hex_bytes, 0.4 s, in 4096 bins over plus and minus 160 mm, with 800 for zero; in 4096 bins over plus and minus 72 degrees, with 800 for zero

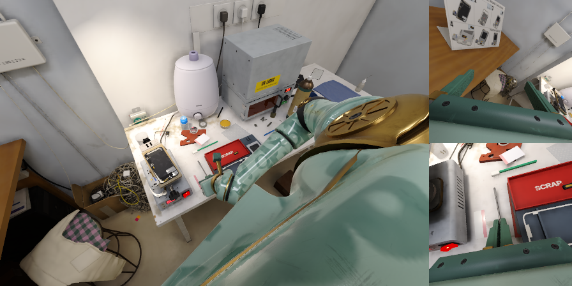R -20 631 334, -31 77 56, 88 1 48, 3. L -450 408 -277, -62 41 67, 57 -36 74, 110. Base. Head -46 51. Camera 655, 0 78 62, 100 0 0

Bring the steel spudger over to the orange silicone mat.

7C47FC847800800800FFF800800800800800800000800800800800800
